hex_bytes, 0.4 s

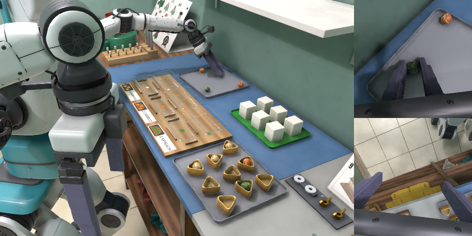R -116 355 323, 0 100 0, 9 0 100, 128. L 198 592 1299, 58 80 -16, -27 0 -96, 28. Base. Camera 616, -1 55 84, 100 1 0

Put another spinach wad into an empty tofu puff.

800800800800800800000800800800800800800D38800800800
